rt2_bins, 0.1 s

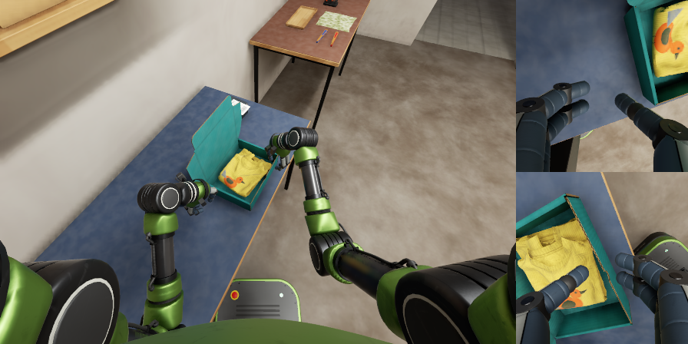R 612 -70 142, 5 9 -99, -71 -69 -10, 29, tips 0 -23 145, 12 23 147, -12 23 147. L 398 186 199, 16 3 -99, 63 -77 8, 28, tips 0 23 146, 12 -22 147, -12 -22 146. Base. Head 0 58. Camera 101 0 880, 53 0 -85, 0 -100 0

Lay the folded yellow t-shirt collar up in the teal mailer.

0 128 128 128 128 128 128 195 128 128 128 128 128 128 128 128 128 137 126 126 131 131 129 194 128 128 128 128 128 128 128 128 128 128 128 128 128 128
